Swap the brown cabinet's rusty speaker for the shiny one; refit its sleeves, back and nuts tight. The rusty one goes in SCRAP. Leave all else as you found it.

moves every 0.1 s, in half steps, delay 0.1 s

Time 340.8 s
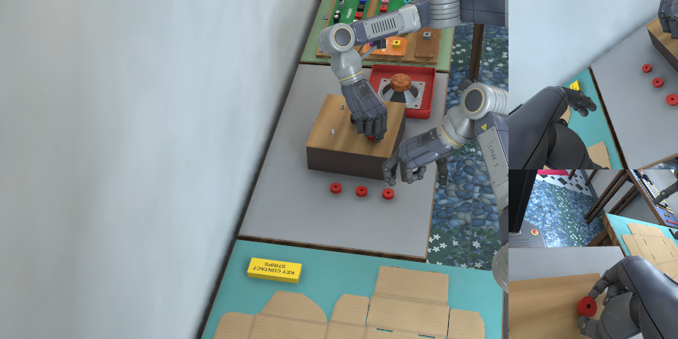C543 R544800597500600500548500413013t515526625i515566626m506543574r490541566l479539560e594755656 L560777532500600500599500483084t515503625i524404625m507404625r490460566l479461559e592754454

R503500504500598500500t501506498i501494498l501500497
R502498502500604500500t503507498i501493498m500500497r500500497e563508564
R502498500500602500500t503509498i501491497m500500497r500500497l501501497
R504498499498594502500t503510498i501490497m500500497e542480541
R504498499498584502500t503512497i501489497m500500497r500500497l500500498
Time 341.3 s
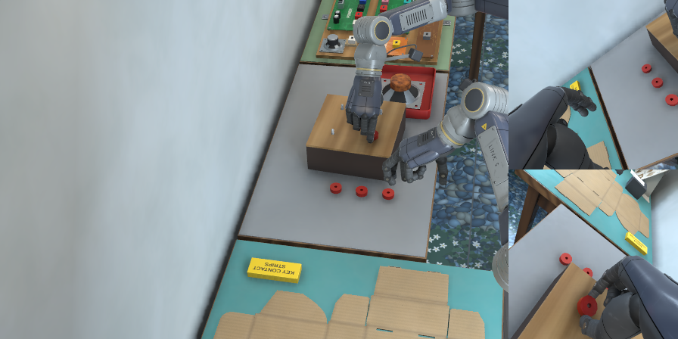C543 R544801597501600501465501406011t514528624i516565625m506543570r490541562l479539556e608757672 L560777532500600500599500483084t515503625i524404625m507404625r490460566l479461559e593754454

R504498497498580502500t504513497m500500497r500500497l500500498e510484511
R504498497500580500500t504513497i502488497m500500497l500500498
R504498497500582500500m500500497r500501498l500501498
R503498495500586502500l500501498
R501498496500592502500m500501498r499501498
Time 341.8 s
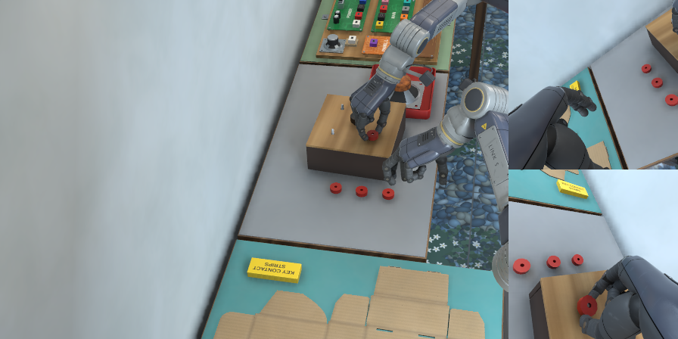C543 R544801598501600500409501459011t514528624i515565625m506544565r490541558l479540553e611752675 L560777532500600500599500483084t515503625i524404625m507404625r490460566l479461559e592754454

R501498496500598502500e437500440
R501498494500604502500
R499498494500608502500t505513497m500501499r500502499l500501499e431510411
R499498496500608500500e434486404
R499498496502596500500e446462417
